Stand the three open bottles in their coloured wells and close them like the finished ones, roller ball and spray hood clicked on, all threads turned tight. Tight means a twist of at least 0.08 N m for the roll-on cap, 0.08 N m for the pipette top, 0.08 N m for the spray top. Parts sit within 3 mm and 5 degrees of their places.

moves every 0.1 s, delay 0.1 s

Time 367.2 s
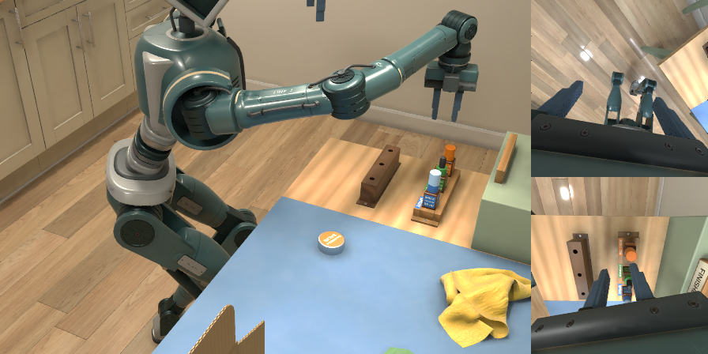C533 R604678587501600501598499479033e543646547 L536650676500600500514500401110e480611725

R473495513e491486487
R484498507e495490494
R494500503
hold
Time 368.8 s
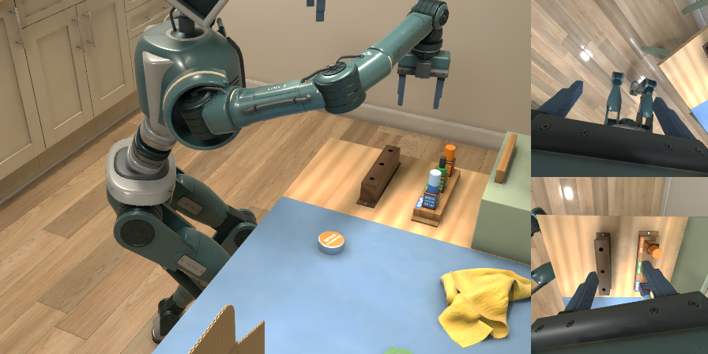C533 R591675593501600501598499478070e539640541 L536650676500600500514500401110e480611725

done
